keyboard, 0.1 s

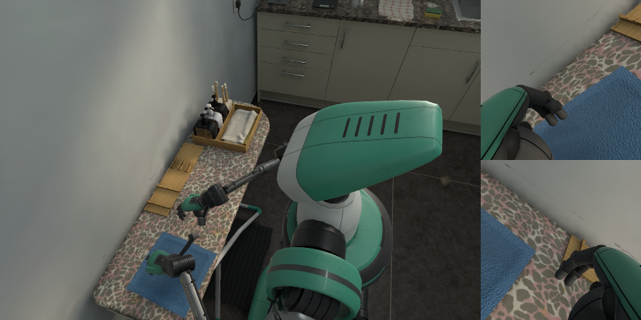R -235 1048 595, -8 100 -2, -95 -7 32, 60, tips 15 9 125, 23 84 125, 6 84 125, -10 40 66, -21 39 59. L -309 1049 412, -5 100 7, 90 8 -42, 60, tips 15 -9 125, 24 -84 125, 6 -84 125, -10 -40 66, -21 -39 59. Base. Camera 1903, -4 76 65, 100 5 0

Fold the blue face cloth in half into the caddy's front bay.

R> a6 f4 s13 z2 thumb 0 -1 0 index 0 1 0 L> a7 f4 s13 l1 z3
